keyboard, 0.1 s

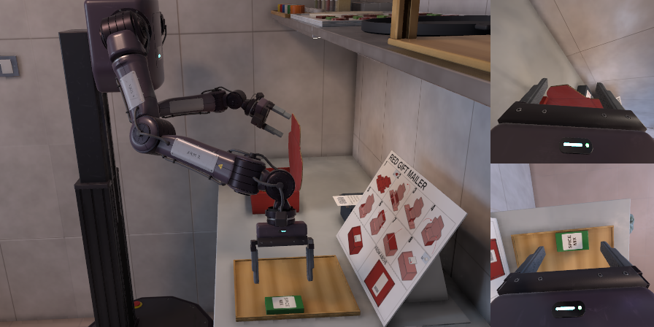R 69 596 938, 1 96 -29, -100 0 -4, 110. L 133 458 1761, 85 44 -28, 24 -80 -54, 95. Base. Camera 680, -1 33 95, 100 3 0

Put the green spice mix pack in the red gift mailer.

-
